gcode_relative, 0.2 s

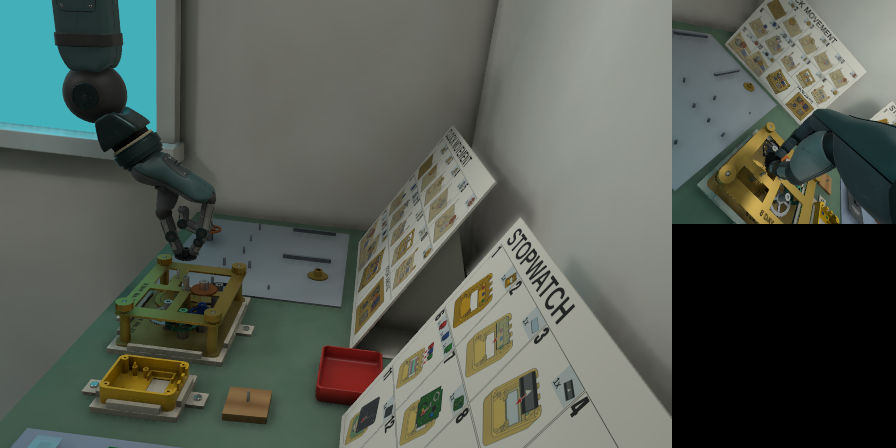R 474 -196 906, 0 0 -100, 89 -46 0, 1, tips 15 35 124, 16 57 126, 7 45 63. Base. Camera 258 -950 1230, 49 80 -33, 87 -49 10

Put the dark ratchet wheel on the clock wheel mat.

G91 G1 X34.5 Y-2.5 Z9.7 A-0.1 B-0.1 C1.6 S0.0
